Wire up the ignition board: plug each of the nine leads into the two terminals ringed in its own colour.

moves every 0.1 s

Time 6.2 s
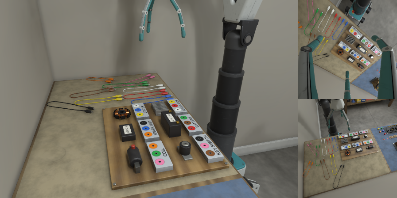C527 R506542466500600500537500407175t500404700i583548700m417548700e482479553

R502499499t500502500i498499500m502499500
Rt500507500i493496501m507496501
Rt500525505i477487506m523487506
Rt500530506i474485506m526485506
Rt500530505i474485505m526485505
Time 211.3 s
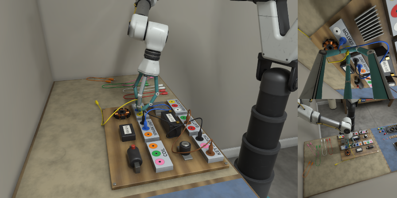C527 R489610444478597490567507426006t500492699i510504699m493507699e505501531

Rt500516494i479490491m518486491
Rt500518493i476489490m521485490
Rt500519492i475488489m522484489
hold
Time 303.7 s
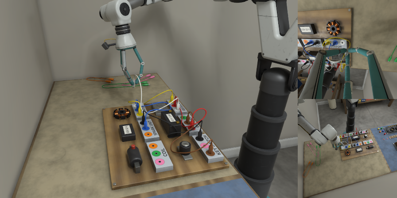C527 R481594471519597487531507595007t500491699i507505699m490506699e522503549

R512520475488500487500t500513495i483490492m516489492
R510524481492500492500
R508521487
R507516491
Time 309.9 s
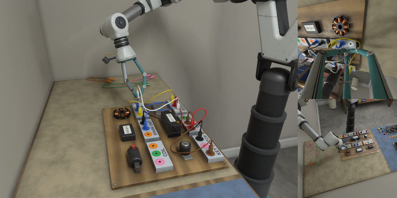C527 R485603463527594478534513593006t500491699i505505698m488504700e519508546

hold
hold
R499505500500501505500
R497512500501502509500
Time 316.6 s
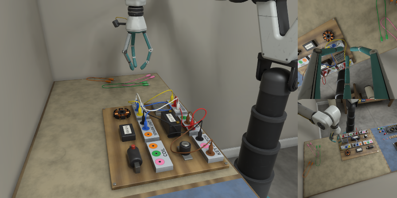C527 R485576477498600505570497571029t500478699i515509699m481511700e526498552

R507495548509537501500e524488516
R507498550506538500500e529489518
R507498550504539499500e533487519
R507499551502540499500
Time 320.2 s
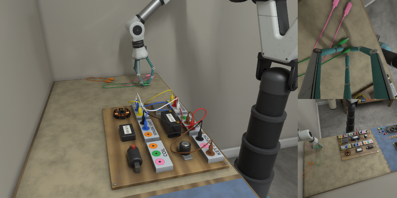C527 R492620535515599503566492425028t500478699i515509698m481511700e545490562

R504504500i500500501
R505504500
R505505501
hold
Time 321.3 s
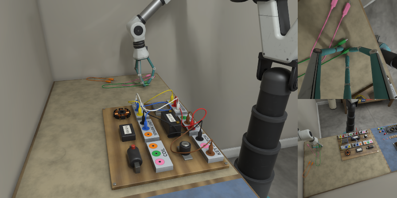C527 R494620536515599503566492425026t500478699i511506696m481511700e545490562

Ri501501501
hold
hold
hold
R501496500
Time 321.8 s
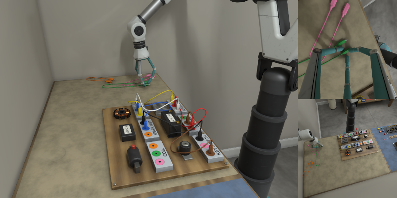C527 R494621536515599503566492425025t500478699i510506695m481511700e545490562

R500489499i502501502e505501502
R499482499
R497477497
R497477497
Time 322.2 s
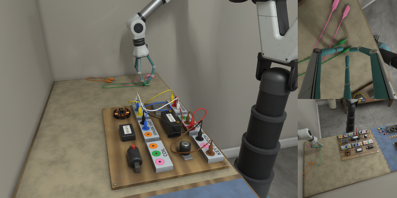C527 R493617536515599503566492425026t500478699i512507697m481511700e547489563

R497481497
R498487498
hold
hold
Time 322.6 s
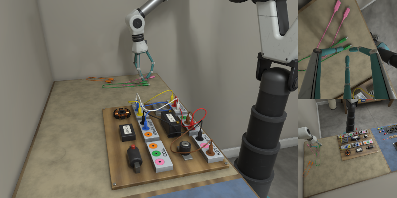C527 R492612535514599503566493425026t500478699i512507697m481511700e549488563

hold
hold
Ri502501502
hold
Ri502501502
Ri502501501
Ri501501501
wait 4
R503508501500501500500
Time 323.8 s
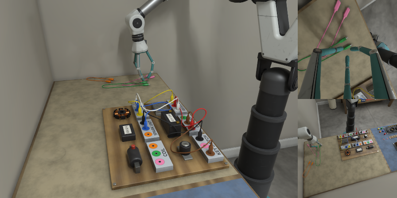C527 R492612535515599503566492425029t500478699i515509700m481511700e549488563

R504517502
R504522502500502500500
R502520501
R501514500
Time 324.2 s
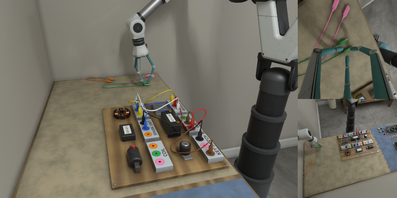C527 R493617536515599503565492424029t500478699i515509700m481511700e546490563

R501509499
R503505500
R504503500
R505503500
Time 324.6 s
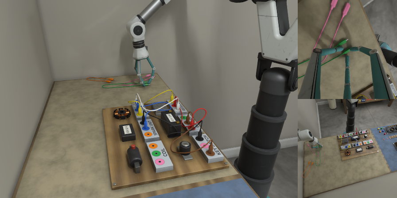C527 R493620536515599502564492424028t500478699i515508699m481511700e545490562

R505504500
hold
hold
hold
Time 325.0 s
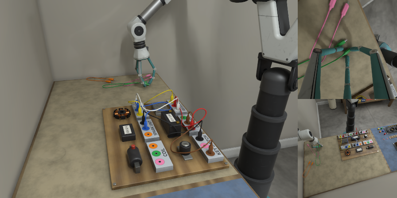C527 R494621536515599503564492424028t500478699i515508698m481511700e545490562

hold
Rt500502501i500500501m503498501
hold
Rt500503501m503498501
Rt500504500m505497500
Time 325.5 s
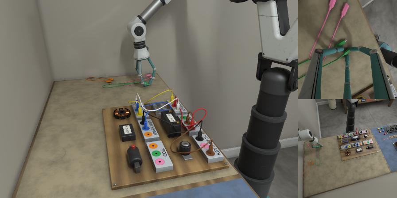C527 R494621536515599503564492424024t500480700i515508698m484509701e545490562

Rt500505500m505497499
Rt500505500m506497499
Rt500505499m504498499
Rt500504499
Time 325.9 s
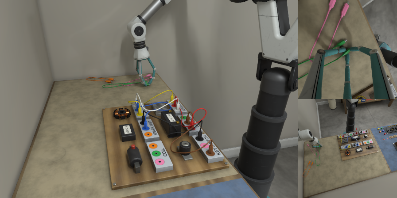C527 R494621536515599503564492424016t500487700i515508698m489507700e545490562

Rm504498499
Rt500504500m505497499
Rt500505500m505497499
Rt500505499m505497498
Rt500505498m506496498
hold
R502498500
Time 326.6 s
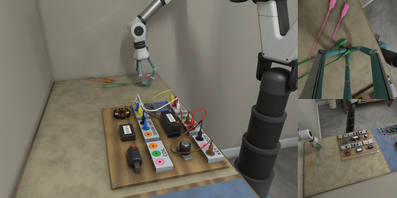C527 R494621536515599503564492424014t500489700i515508698m490506700e545490562

R502492500
R501485500
R499480499t500500499m500498499
R498480498m500497499
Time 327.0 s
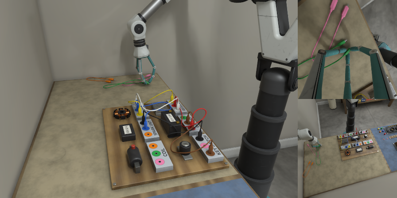C527 R494618536515599503564492424014t500489699i515508699m490507700e547489563

Rm500496498
Rt500502500m501495498
R500497499m502496498
Rt500503501m504496499
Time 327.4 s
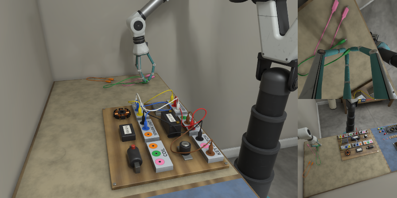C527 R493615536515599503564492424015t500488700i515508699m489505699e548488563

hold
Rt500502499i496498500m502501501
Rm503502501
Rt500501499m503502501
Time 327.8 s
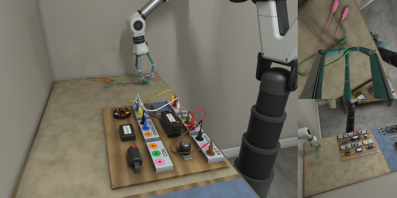C527 R493615536515599503564492424013t500488700i513507700m490507700e548488563

Rt500502498i496498500m504500499
Rt500502499m504498498
Rm501497499
hold
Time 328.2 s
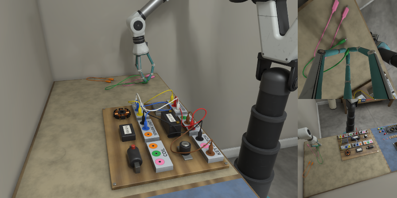C527 R493615536515599503564492424011t500489699i512506700m491507700e548488563

hold
hold
hold
R500493499t500504499i492495497m508494497e502503501
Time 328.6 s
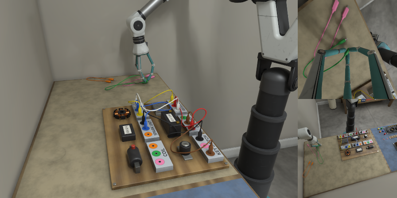C527 R493615536515599503564492424011t500489699i511506700m490506701e548488563

R497488498t500509497i486492494m515491494
R495484498t500513495i482489492m519488491
R494483497i484491493m518489492
R496487498t500513495
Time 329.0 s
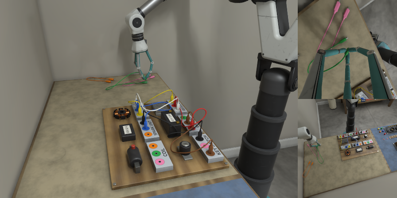C527 R492611536515599503564492424007t500490699i509504699m492505700e549488563

hold
hold
hold
hold
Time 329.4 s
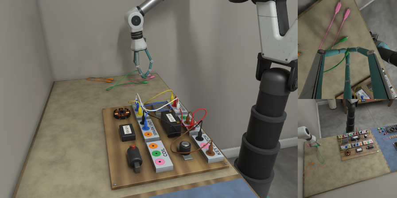C527 R491609536515599503564492424007t500490698i509504699m492506700e549488564

R503489495
R505480489500498500500m516488492
R508469482500488502500
R511464476499477503500
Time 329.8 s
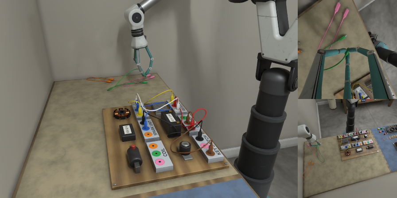C527 R492604533514599503567493426007t500490698i509505699m492505700e551486564

R514466472498467503500e517494505
R515471470497462503500
R514478469497460503500
R514484469497460503500
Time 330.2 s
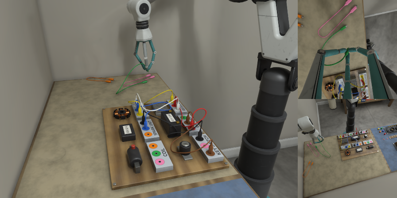C527 R496595524509600505591494458007t500490698i509505699m492505700e557484565

R514488469496460502500m516487492
R514492470495460501500
R513494472495460501500e503502501
R512497473495460501500e500504500
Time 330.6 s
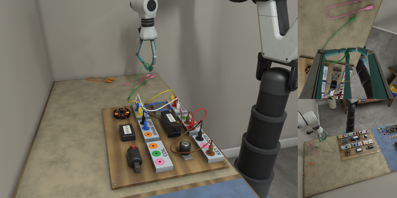C527 R500592514504600503600495503007t500490698i509505699m492505700e558483565

R512498473495459501500e499504500
R512499474495459500500e496503499
R511499474495459499500e494504499
R511499475495460499500e494505499
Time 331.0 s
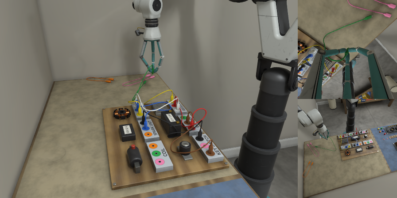C527 R503592506503600500588497548007t500490698i509505699m492505700e557484565

R511499475495460498500
R511499475495460498500
R510499475496460497500
R510499475496459497500
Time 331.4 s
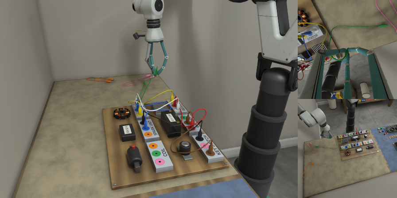C527 R506592499506600497562499578007t500490698i509505699m492505700e553486564

R510499475496459496500
R510499475497459496500m516486492
R509499474497460496500
R510499474498460496500
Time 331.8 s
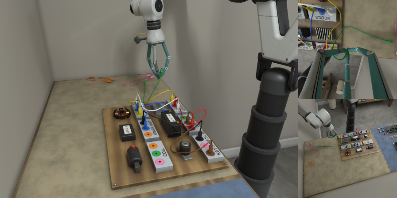C527 R510592490512599498515500599007t500490698i509505699m492505700e545489562

R510499474499460495500
R510499474499459495500
R511499473500460495500
R511499473500460495500
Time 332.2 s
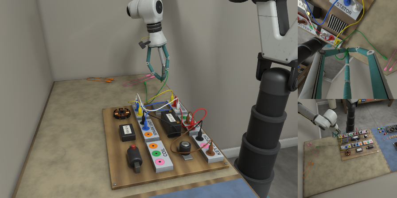C527 R513592482518598504469502595007t500490698i509505699m492505700e534495557

R512499472501460495500
R512499471501459495500
R512499471502459496500
R513499470502460496500e463523466
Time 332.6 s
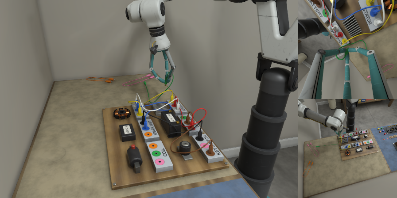C527 R516592473519597513430504571007t500490698i509505699m492505700e521504548

R514499469503460496500e462523462
R515500468503460496500e462521456
R515501466504460497500
R517501464504460497500i486491494
